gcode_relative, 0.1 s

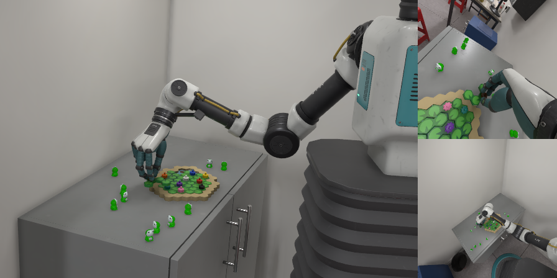R 532 -267 64, 0 0 -100, 54 84 0, 9, tips 15 34 125, 25 57 126, 6 58 125, -9 41 57, -22 41 52. Base. Camera 390 1076 607, 0 -95 -31, -100 -2 7

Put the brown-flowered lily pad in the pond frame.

G91 G1 X-10.9 Y-25.7 Z0.1 A0.0 B0.0 C-0.4 S0.0
M100 (ring) -0.5 1.0 -0.5
